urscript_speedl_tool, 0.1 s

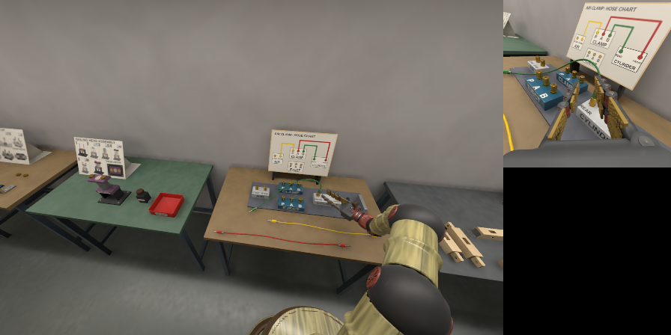R 456 804 646, -52 16 84, 80 -25 54, 33. Base. Camera 961, 0 67 75, 100 0 0

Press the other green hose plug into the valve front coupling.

speedl(in_tool([0.134, -0.065, 0.032, 0.69, 0.00, -1.05]), a=5)
rq_move(178)
set_base([0.000, 0.000, 0.00])
